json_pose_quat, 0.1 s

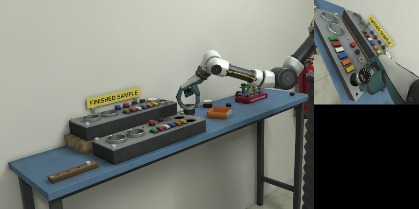R 631 -208 134, 0 0 -100, 90 -44 0, 49, tips 15 14 125, 24 78 125, 6 78 125, -10 42 56, -22 42 51. Base. Camera 898 1333 535, -8 -97 -24, -99 10 -6
{"arm": {"position": [0.631, -0.208, 0.134], "rotation": [0.001, 0.847, 0.531, 0.001], "gripper": 0.049, "thumb": [0.015, 0.014, 0.125], "index": [0.024, 0.078, 0.125], "middle": [0.006, 0.078, 0.125], "ring": [-0.010, 0.042, 0.056], "little": [-0.022, 0.042, 0.051]}, "base": [0.000, 0.000, 0.000]}

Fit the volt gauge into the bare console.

{"arm": {"position": [0.632, -0.209, 0.134], "gripper": 0.034, "thumb": [0.016, 0.037, 0.121], "index": [0.023, 0.066, 0.124], "middle": [0.006, 0.066, 0.122], "ring": [-0.011, 0.043, 0.056], "little": [-0.022, 0.041, 0.051]}}
